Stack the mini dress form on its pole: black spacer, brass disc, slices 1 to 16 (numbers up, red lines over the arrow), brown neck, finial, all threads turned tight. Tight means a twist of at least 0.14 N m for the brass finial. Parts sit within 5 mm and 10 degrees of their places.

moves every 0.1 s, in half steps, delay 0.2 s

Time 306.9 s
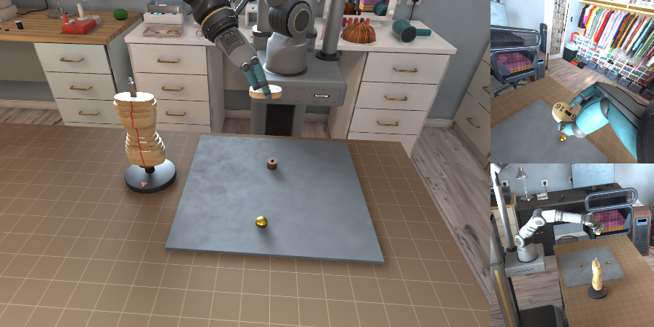C538 R507564386549587510520500402018t513519604i513560605m505538553e498516481

hold
B500496500
B500487500
B501474499
B501462499
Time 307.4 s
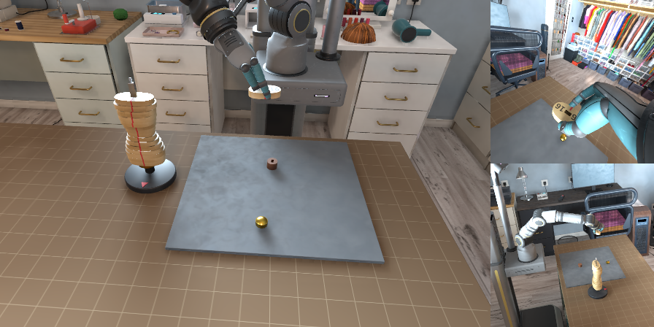C538 R506564386549587510521500402018t513519604i513560605m505538553e496516481

B501451499
B501442499
B501435498
B501430498
B501429498
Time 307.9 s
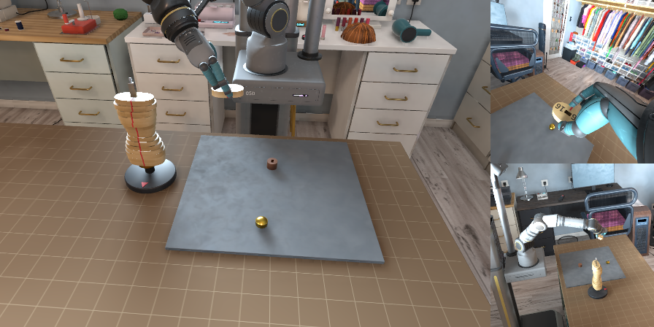C538 R483564387549587510520500402018t513519604i513560605m505538553e471516482

Rt503516496 B501430498
B501433498
B501439498
B501447498
B501458499
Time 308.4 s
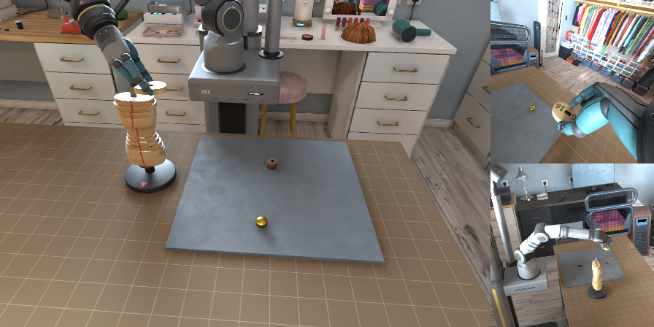C538 R447564388549587510520500402018t514519604i513560605m505538553e437516483

B500469499
B500482500
hold
hold
hold
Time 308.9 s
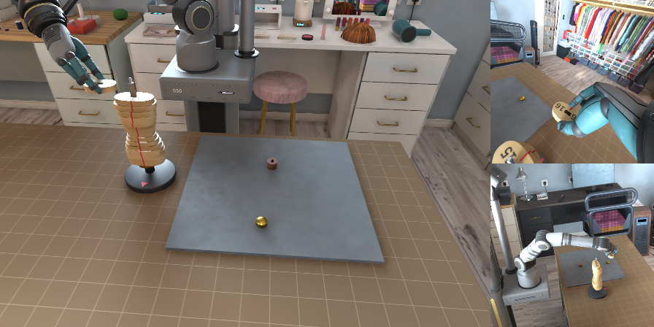C538 R430564389549587510519500402018t514519604i513560605m505538553e423516484

hold
hold
R503500517
R507500536
R512498560
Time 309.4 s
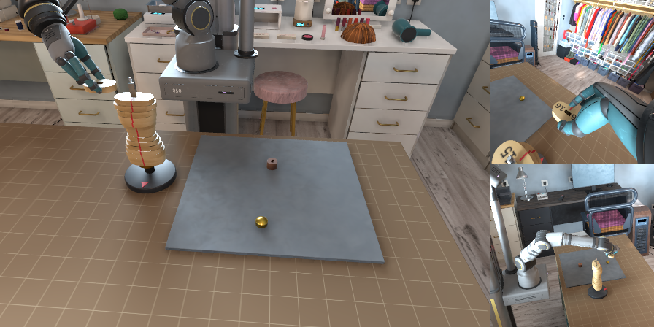C538 R431564389549587510519500402018t514519604i513560605m505538553e424516484

R512500576500498500500
R513500574
R511500564
R508500540
Rt501515496
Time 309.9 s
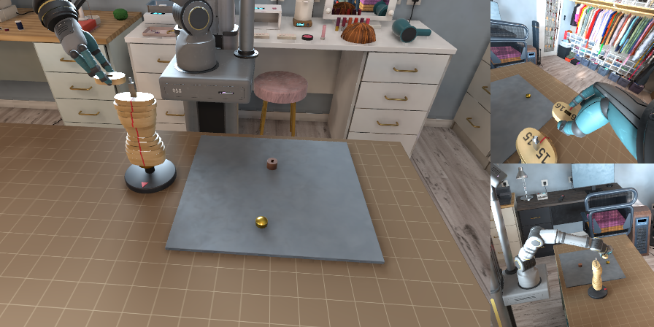C538 R433564401549587509520500402018t514519604i513560605m505538553e428509495

R502500509
hold
hold
hold
R506502511500504500500
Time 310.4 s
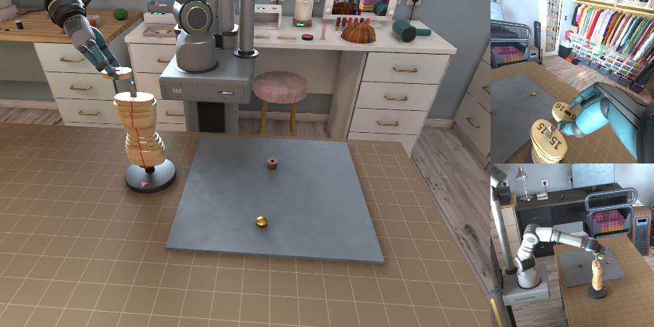C538 R434564405549587510520500402018t514519604i513560605m505538553e429507497

R513506523500508500500
R519508535500512500500
R521510537500512500500
R515510528
R509512514
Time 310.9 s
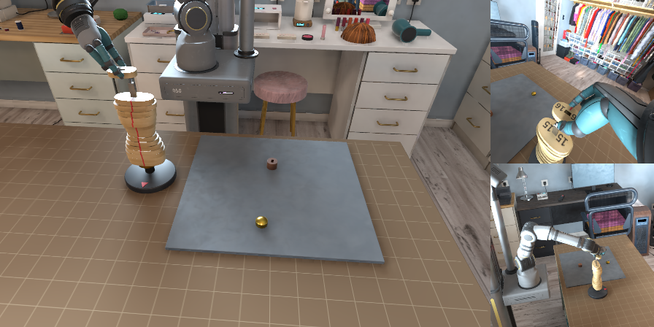C538 R436565409549587507515500401018t514519604i513560605m505538553e434504500

R503512505
R500514500
R500514500
R500512500
R500510500
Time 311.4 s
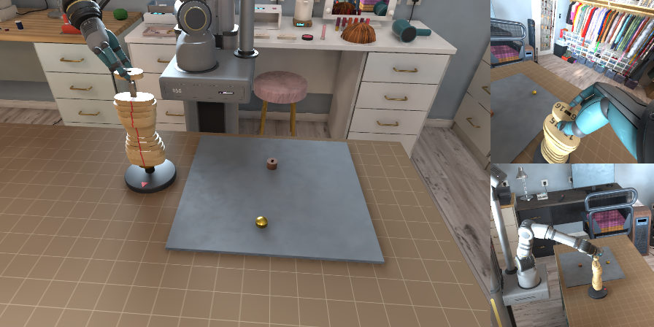C538 R437567410549587507514500401018t514519604i513560605m505538553e435503502

hold
hold
hold
hold
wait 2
R500500498
